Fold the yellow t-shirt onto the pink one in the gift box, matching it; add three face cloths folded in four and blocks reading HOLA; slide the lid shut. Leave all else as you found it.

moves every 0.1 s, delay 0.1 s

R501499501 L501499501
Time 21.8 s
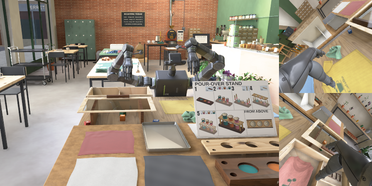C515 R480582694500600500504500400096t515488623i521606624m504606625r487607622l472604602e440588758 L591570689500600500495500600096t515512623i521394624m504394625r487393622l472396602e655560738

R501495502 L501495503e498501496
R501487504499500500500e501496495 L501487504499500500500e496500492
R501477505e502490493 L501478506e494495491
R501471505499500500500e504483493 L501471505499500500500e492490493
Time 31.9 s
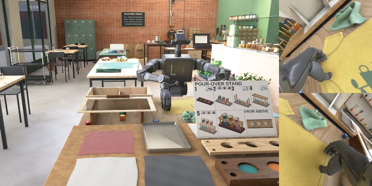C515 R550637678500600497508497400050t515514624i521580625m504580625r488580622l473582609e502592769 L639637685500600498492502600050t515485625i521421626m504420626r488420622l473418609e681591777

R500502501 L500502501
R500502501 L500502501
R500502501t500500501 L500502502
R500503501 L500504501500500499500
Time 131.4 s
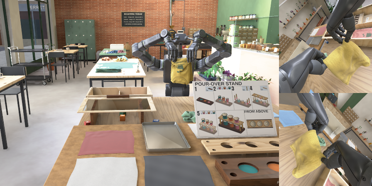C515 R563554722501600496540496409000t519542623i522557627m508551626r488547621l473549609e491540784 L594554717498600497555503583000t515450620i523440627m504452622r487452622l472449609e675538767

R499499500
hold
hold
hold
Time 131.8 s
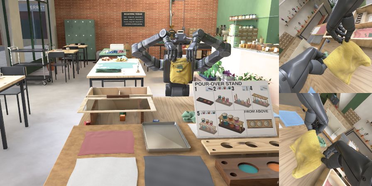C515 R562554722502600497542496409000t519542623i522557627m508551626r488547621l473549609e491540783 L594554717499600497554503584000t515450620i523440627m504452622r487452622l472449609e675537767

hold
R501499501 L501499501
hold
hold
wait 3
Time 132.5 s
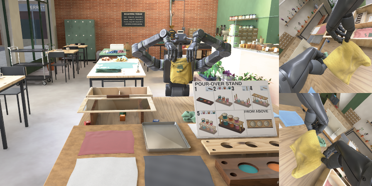C515 R563554722501600497541496409000t519542623i522557627m508551626r488547621l473549609e491540783 L594554717499600497554503584000t515450620i523440626m504452622r487452622l472449609e675538767

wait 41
B500497501
B500490502
B499481505
B498473507
B498465509
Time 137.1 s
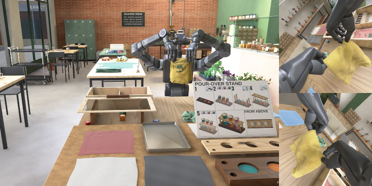C515 R560554722501600497542497409000t519542623i522557627m508551626r488547621l473549609e485540783 L591554718498600497553503585000t515450620i523440626m504452622r487452622l472449609e669537769

B498457511
B498450513
R499499501 B498445514
B498439515
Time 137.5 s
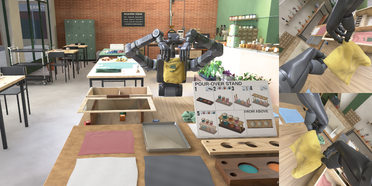C515 R543554724501600497546496411000t519542623i522557627m508551626r488547621l473549609e468540782 L574554721499600497550503587000t515450620i523440626m504452622r487452622l472449609e652538774

B498436517
B497432518
B497430518
B497428518
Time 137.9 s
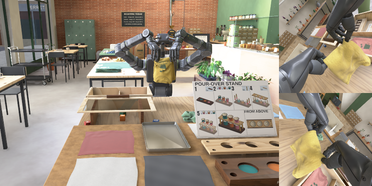C515 R525554725502600497550496413000t519542623i522557627m508551626r488547621l473549609e444540779 L556554723499600497546503589000t515450620i523440626m504452622r487452622l472449609e629538781

L500499502 B498428519
B498430518
B498431517
B497433517
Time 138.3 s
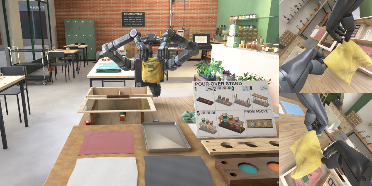C515 R502554725502600497554496416000t519542623i522557627m508551626r488547621l473549609e419540775 L533554725499600497541503591000t515450620i523440626m504452622r487452622l472449609e603538786

B497438516
B498443515
B498449513
B498455512
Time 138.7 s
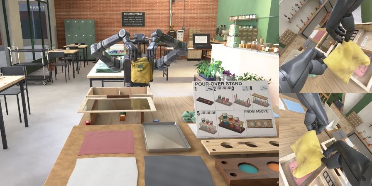C515 R482554725502600497558496418000t519542623i522557627m508551626r488547621l473549609e399540771 L513554726499600497537503593000t515450620i523440626m504452622r487452622l472449609e582538790

B498463510
B499471508
B499479505
B499487503
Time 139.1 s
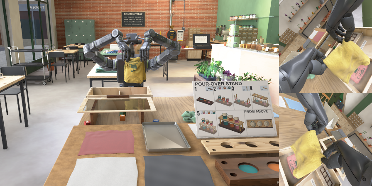C515 R470554724502600497560496420000t519542623i522557627m508551626r488547621l473549609e388540768 L502554726499600497534503594000t515450620i523440626m504452622r487452622l472449609e571538791

hold
hold
hold
hold
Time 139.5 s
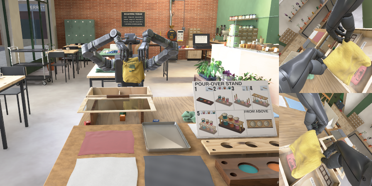C515 R470554724502600497560496420000t519542623i522557627m508551626r488547621l473549609e387540768 L501554726499600497534503594000t515450620i523440626m504452622r487452622l472449609e570538792

hold
hold
hold
hold
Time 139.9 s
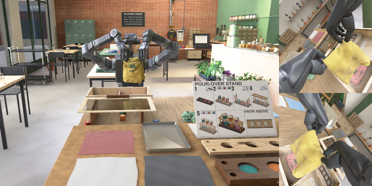C515 R470554724502600497560496420000t519542623i522557627m508551626r488547621l473549609e387540768 L501554726499600497534503594000t515450620i523440626m504452622r487452622l472449609e570538792

hold
hold
hold
hold
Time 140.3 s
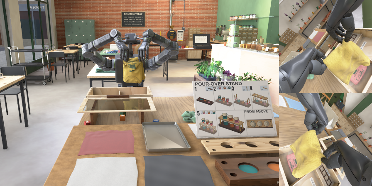C515 R470554724502600497560496420000t519542623i522557627m508551626r488547621l473549609e387540768 L501554726499600497534503594000t515450620i523440626m504452622r487452622l472449609e570538792

hold
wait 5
R500499497498500500500 L500499497498500500500
R501499492497500500500 L501499492497501500500
R501500486495501500500 L501500486495501499500
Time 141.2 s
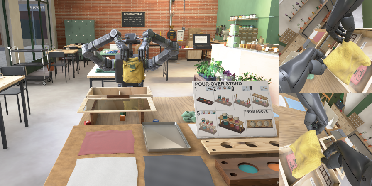C515 R470554723502600495560495420000t519542623i522557627m508551626r488547621l473549609e387540768 L501554725499600495534505594000t515450620i523440626m504452622r487452622l472449609e570538791

R502501482494501500500 L501501483494501499500
R502502480493501500500 L501502480493502499500
R502503479492501500500 L502503480493502499500
R501505480492501500500 L502505480492502499500
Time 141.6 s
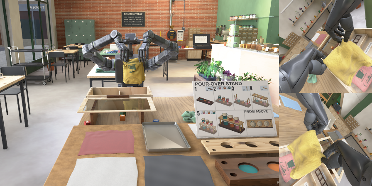C515 R471555715502599488559489420000t519542623i522557627m508551626r488547621l473549609e388541766 L502555717500599488537511592000t515450620i523440626m504452622r487452622l472449609e569540789

R501506482493502500500 L501505482492501499500
R501506484493502500500 L501506484493501500500
R501506485493502500500 L501506486494502500500
R501508487494501500500 L502507488494502499500e503507498
